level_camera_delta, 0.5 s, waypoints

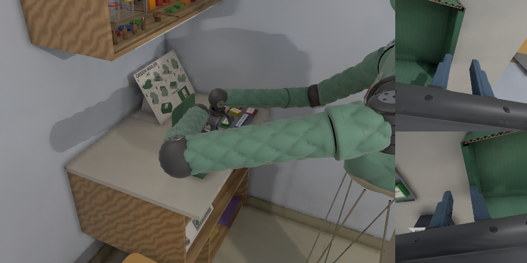R 89 954 1461, -4 97 23, -46 19 -86, 28. L -33 945 1231, -21 97 -12, -42 -20 -88, 30. Base. Camera 1048, 0 55 84, 100 -1 0

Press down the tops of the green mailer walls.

R501513500501500499502 L499522497500500500500 B499500500
